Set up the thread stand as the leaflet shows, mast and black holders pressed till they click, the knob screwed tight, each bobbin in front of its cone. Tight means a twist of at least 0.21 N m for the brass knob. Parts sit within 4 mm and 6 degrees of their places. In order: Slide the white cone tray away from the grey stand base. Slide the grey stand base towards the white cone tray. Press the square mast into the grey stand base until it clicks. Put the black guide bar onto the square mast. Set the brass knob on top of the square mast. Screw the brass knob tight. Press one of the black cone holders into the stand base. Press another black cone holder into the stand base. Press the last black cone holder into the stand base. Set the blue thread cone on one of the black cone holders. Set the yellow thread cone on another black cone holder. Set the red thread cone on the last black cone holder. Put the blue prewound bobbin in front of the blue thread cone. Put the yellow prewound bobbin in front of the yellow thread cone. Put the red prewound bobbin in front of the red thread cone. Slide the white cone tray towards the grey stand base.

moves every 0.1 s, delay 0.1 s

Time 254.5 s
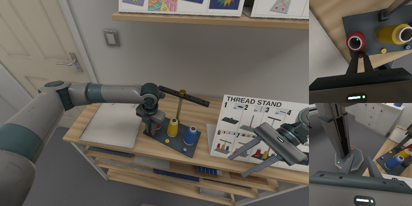C545 R572622293428564473465500594049e666554243 L495650346500600500587500450018e411581341 E506545

hold
hold
L499503499
L499506499
L499508499
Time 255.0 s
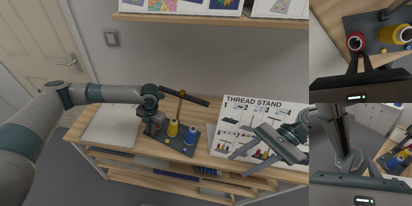C545 R572622293428564473465500594049e666554243 L495651346500600500587500450018e411581341 E506545

L499507500
L499505500
L499502499500500500514
hold
